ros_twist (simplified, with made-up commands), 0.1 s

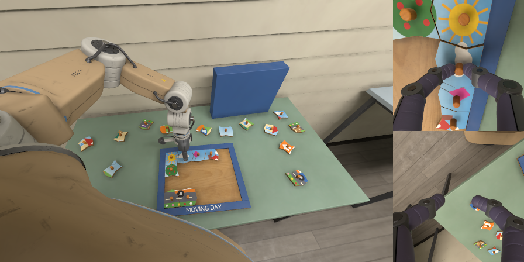R 320 -290 326, 0 0 -100, 0 100 0, 33, tips 0 -25 146, 0 25 146. L 343 260 39, 0 0 -100, 71 70 0, 7, tips 0 13 147, 0 -11 148. Base. Head 31 52. Camera 85 39 628, 53 32 -78, 52 -85 0

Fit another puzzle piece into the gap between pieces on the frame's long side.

right_twist: {linear: {x: 0.000, y: 0.000, z: 0.000}, angular: {x: 0.00, y: 0.00, z: 0.00}}
right_gripper: {position: 0.034}
right_thumb: {thumb_x: 0.000, thumb_y: 0.000, thumb_z: 0.000}
right_index: {index_x: 0.000, index_y: 0.000, index_z: 0.000}
left_twist: {linear: {x: 0.000, y: 0.000, z: 0.000}, angular: {x: 0.00, y: 0.00, z: 0.00}}
left_gripper: {position: 0.000}
left_thumb: {thumb_x: 0.000, thumb_y: 0.000, thumb_z: 0.000}
left_index: {index_x: 0.000, index_y: 0.000, index_z: 0.000}
cmd_vel: {linear: {x: 0.000, y: 0.000}, angular: {z: 0.00}}
head: {pan: 0.00, tilt: 0.00}
